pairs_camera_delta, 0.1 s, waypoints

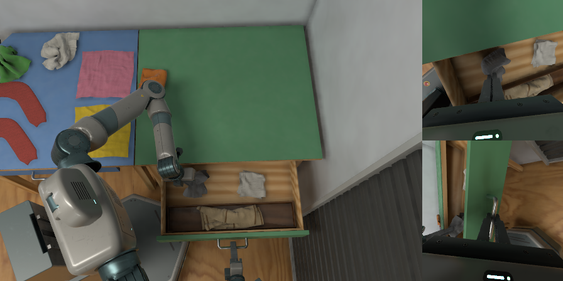R 94 452 1570, -3 -54 84, 2 84 54, 12. L -93 183 1601, 25 32 91, 97 -4 -25, 2. Base. Camera 2357, 1 -34 -94

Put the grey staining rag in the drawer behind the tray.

R: position x=+0 y=+0 z=+1 rotation rx=-0.1 ry=-0.1 rz=+0.6 grip=-6 | L: position x=-21 y=+3 z=+2 rotation rx=-0.1 ry=-1.3 rz=+0.4 grip=+1 | base forward=+0 left=+0 turn_left=+0.0
